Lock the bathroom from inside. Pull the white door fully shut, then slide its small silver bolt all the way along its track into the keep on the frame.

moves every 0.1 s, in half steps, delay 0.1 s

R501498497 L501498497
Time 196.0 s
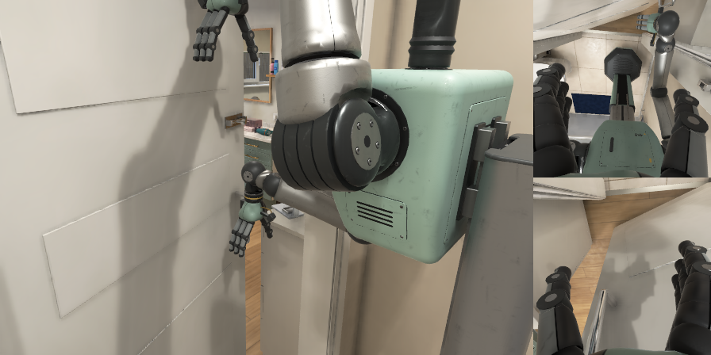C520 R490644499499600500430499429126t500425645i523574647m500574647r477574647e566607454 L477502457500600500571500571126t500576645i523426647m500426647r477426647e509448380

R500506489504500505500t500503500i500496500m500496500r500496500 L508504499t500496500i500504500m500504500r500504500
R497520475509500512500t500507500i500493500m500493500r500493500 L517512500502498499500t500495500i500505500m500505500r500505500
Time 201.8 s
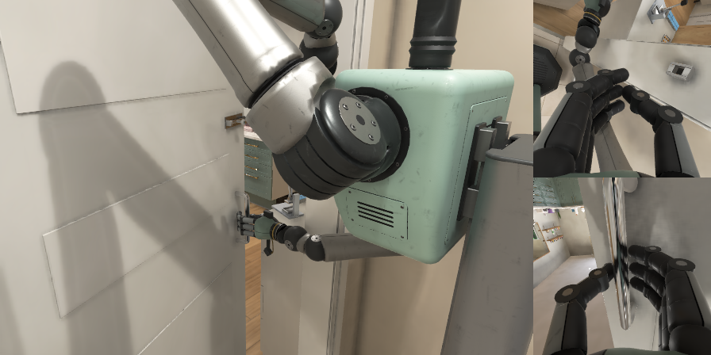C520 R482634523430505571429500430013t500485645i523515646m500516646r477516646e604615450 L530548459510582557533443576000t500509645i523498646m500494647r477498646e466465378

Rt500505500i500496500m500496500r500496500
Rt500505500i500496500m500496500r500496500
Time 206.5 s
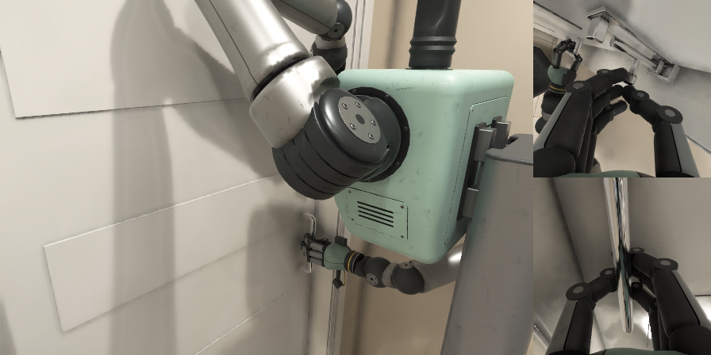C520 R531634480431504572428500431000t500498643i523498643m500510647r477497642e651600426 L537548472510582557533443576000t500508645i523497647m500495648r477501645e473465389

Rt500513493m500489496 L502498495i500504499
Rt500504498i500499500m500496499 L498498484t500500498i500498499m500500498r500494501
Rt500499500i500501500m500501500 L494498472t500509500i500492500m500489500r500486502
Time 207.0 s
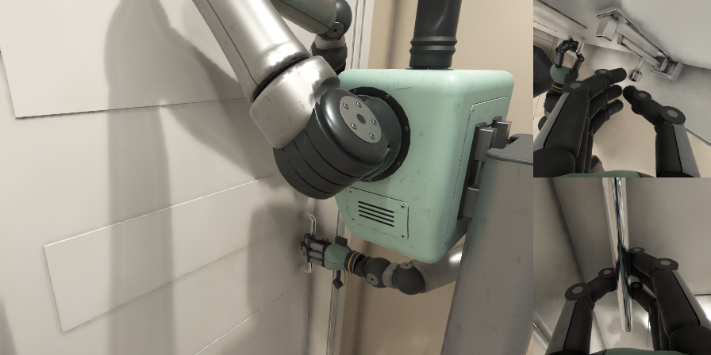C520 R531634480431504572428499431000t500496644i523499643m500511647r477497642e651600426 L536548468510581557533443575005t500512644i523493646m500490647r477493646e472465387

Rt500501499i500501500m500501500r500502500 L498486449t500510500i500487500m500491499r500487500e496486465
Rt500500499i500503500m500503500r500504501 L506486459m500496500
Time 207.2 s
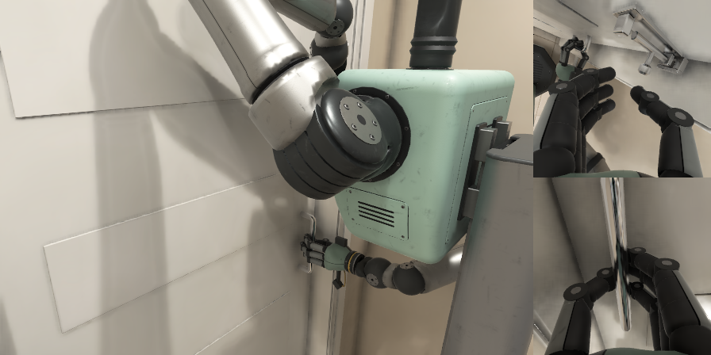C520 R531634479431504572428499431000t500494644i523499643m500512647r477498642e651600425 L536547464510581557533443575020t500520645i523483646m500481646r477485646e470464383

Rt500494499i500510501m500506500r500509502 L509488471
R502500493t500489499i500514502m500509499r500514503 L505492479
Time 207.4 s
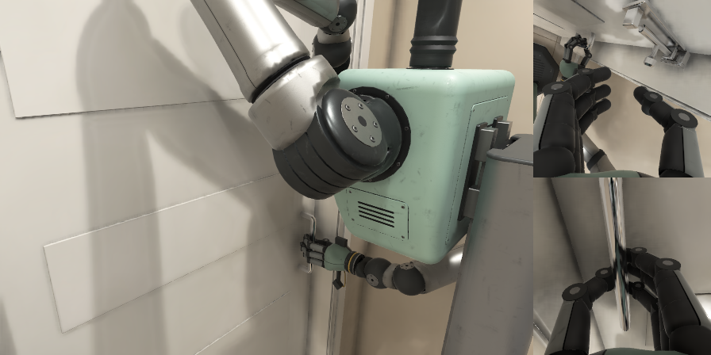C520 R531634479431504572428500431004t500492645i523501643m500513647r477501643e651600425 L537546459510581557533443575028t500524645i523478646m500478646r477478647e471462380

R507500489t500483499i500516503m500511500r500517503 L502496489
R513500484t500481499i500516502m500511500r500517502 Lm500499500
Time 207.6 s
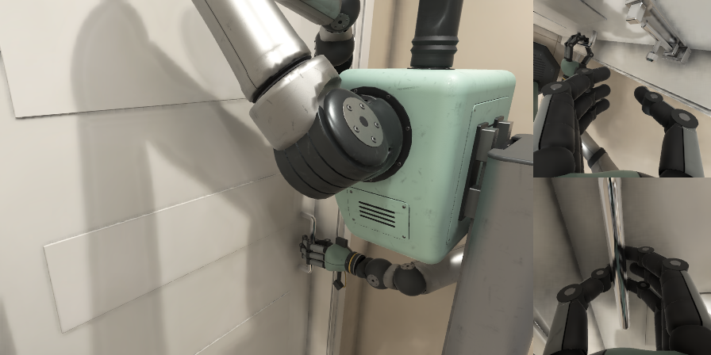C520 R532634478431505572428499431015t500486644i523510645m500519647r477509645e651600425 L537545457510581557533443575029t500525645i523477646m500478646r477477647e470462378

R523498475t500486500i500515501m500511500r500515501
R532498465t500491501i500511501m500509500r500512501 L501498497
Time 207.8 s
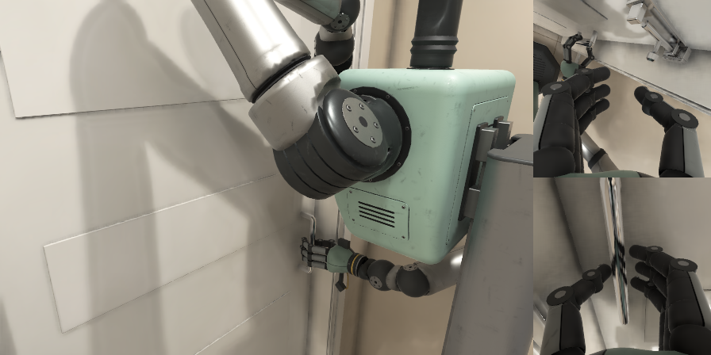C520 R533634476431505572428500431033t500475644i523520646m500525647r477519646e652600424 L537545457511581557533443575029t500525645i523477647m500477646r477477647e470462378

R540498458t500496501m500505499
R543498454m500501500
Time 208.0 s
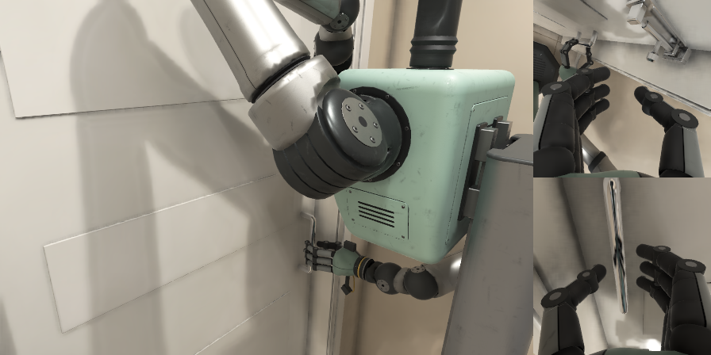C520 R537634472431505572428500431043t500470644i523526647m500531647r477527646e654597423 L537545457511581557533443575030t500525645i523477647m500477646r477477647e470462378

R540500458i500502500m500498500
R534500464
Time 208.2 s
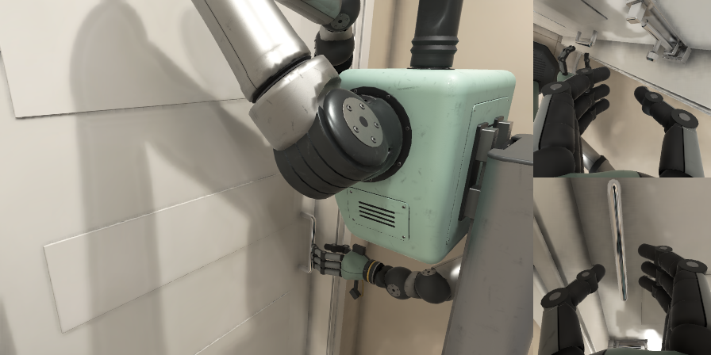C520 R542634467431505572428500431044t500470645i523528647m500531647r477528647e657594421 L537545457510581557533443575030t500525645i523477647m500477646r477477647e470462378

R523500475m500498500
R515498482
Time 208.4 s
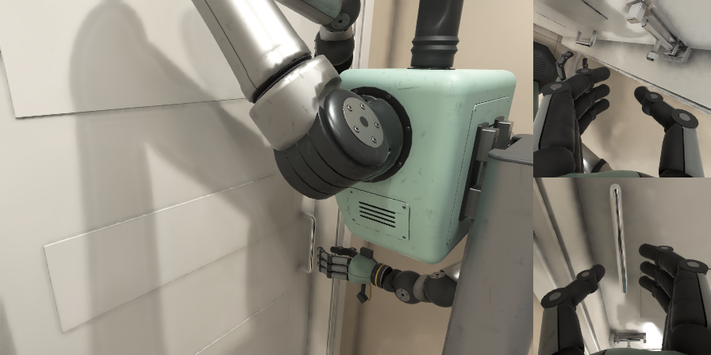C520 R545634464431505572428500431043t500469645i523529647m500530647r477529647e660592419 L537545457510581557533443575030t500525645i523477647m500477646r477477647e470462378

R508498488
hold
